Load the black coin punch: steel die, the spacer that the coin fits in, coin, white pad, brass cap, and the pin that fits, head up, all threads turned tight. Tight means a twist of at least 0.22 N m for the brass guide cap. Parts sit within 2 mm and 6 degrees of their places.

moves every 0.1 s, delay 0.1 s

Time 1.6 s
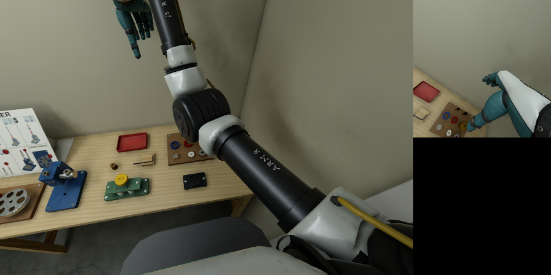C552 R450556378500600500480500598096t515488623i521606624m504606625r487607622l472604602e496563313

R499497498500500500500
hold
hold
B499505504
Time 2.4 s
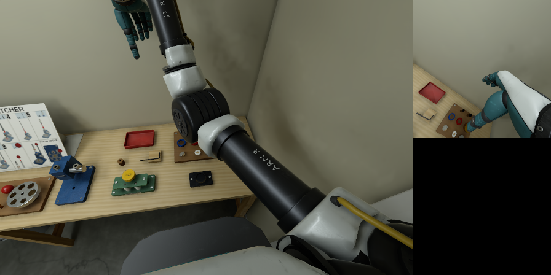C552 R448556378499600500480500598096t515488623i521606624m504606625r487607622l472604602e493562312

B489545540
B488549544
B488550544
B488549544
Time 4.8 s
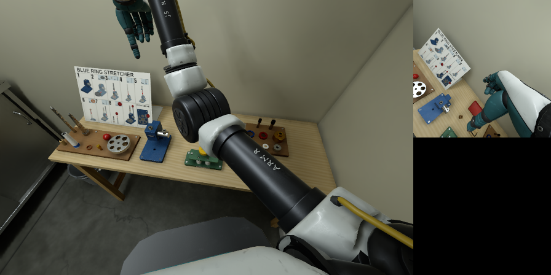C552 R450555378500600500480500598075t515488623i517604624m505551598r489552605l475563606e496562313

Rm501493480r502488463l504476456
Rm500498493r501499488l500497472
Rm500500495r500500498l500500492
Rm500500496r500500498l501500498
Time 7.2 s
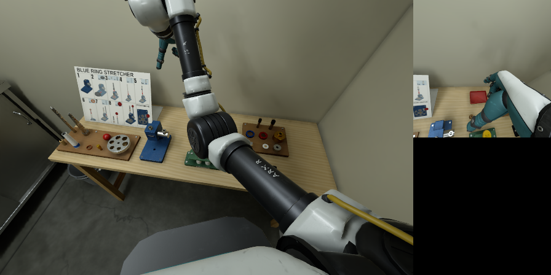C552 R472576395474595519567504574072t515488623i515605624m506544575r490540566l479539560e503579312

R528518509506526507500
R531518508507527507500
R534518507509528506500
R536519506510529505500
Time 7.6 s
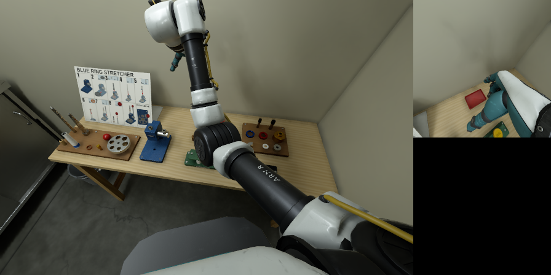C552 R486585400476589539590506543072t515488623i515605624m506544575r490540566l479539560e506587310

R538520505511529505500
R541520504512528504500
R545520503514529502500
R548520501516529501500
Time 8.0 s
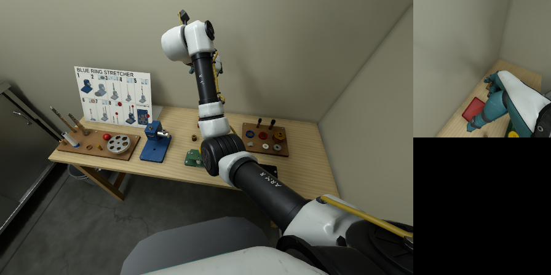C552 R504594403492579561600508503072t515488623i515605624m506544575r490540566l479539560e511595308

R551520498518528499500
R552518495520526497500
R553516493521525495500
R553514490523524493500
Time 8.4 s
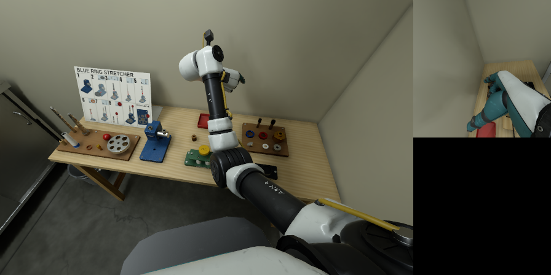C552 R528602403522558579594510466072t515488623i515605624m506544575r490540566l479539560e517605303

R551511487524522491500
R548508484525519490500
R546505482526516489500
R543502480527513488500
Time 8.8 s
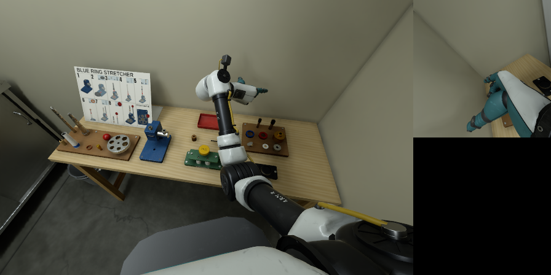C552 R551605397551522583582514445072t515488623i515605624m506544575r490540566l479539560e525613296

R539498480527509487500
R535493480528504485500
R529487482528499482500
R522480486528493479500
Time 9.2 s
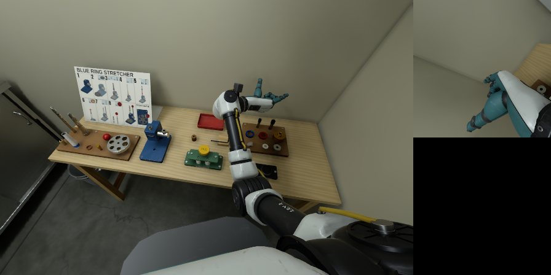C552 R567601389556475579583519447072t515488623i515605624m506544575r490540566l479539560e533621288

R512473492526485477500
R500469497522478475500
R489471501515474476500
R481476503509472477500
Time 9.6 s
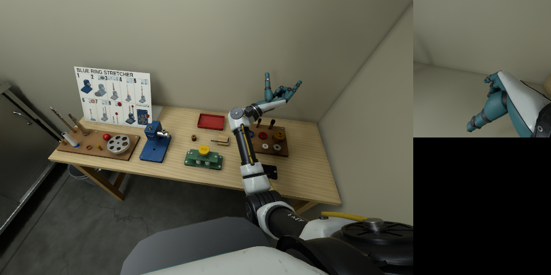C552 R567588388517437576598499478072t515488623i515605624m506544575r490540566l479539560e542626281

R476484504504472478500
R473492504499472480500
R473501503495473482500
R473508502491474483500
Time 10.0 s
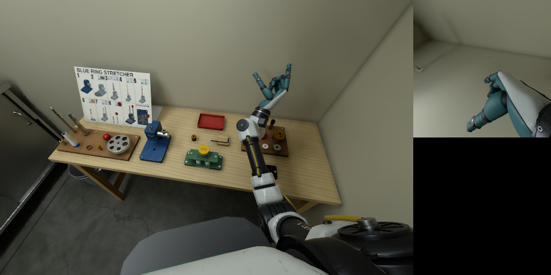C552 R554584390467439572594471519072t515488623i515605624m506544575r490540566l479539560e550628274

R475516502487476485500
R478522501483479486500
R481527499481482487500
R486531497479485489500
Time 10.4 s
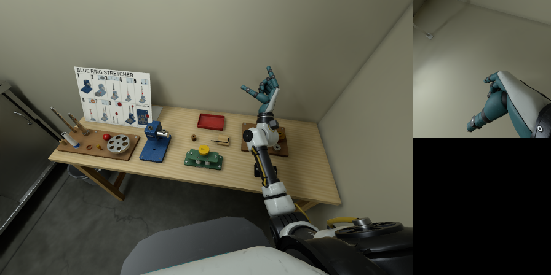C552 R543595391434466567575462554072t515488623i515605624m506544575r490540566l479539560e557629267

R491534496477488490500e519499485
R496536495476491491500e518499486
R502537494476495492500
R506536492477498492500
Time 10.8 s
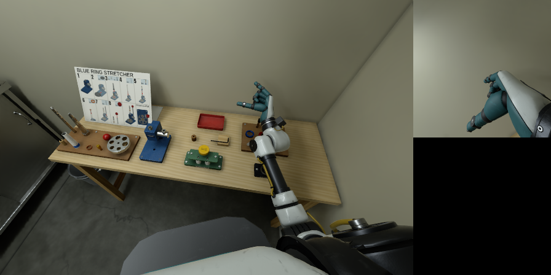C552 R541612389423499563562476575072t515488623i515605624m506544575r490540566l479539560e564629261

R511535490478501493500
R515533489478504493500
R518531489479507493500
R521527488482508494500
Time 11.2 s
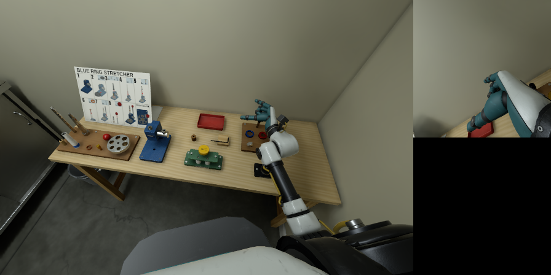C552 R548629385427527563564494576072t515488623i515605624m506544575r490540566l479539560e570628256

R523525487484510495500
R525521486485511494500
R525517486487512494500
R525513486488512495500
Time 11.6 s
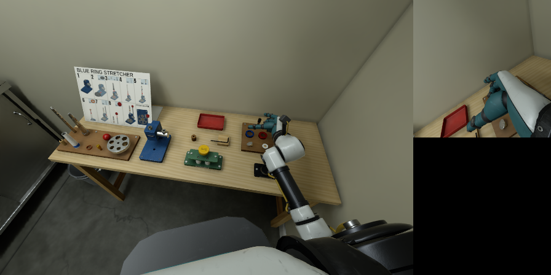C552 R560639379441547565576505565072t515488623i515605624m506544575r490540566l479539560e575626252

R525510486490512495500
R524508486492512495500
R523506487494512495500
R521503488495511495500
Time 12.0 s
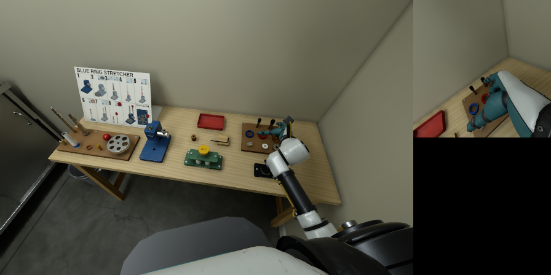C552 R572644373457559568587506550072t515488623i515605624m506544575r490540566l479539560e579625249

R519502488496511496500
R517500489497510496500
R515499490497509496500
R513498492498508497500
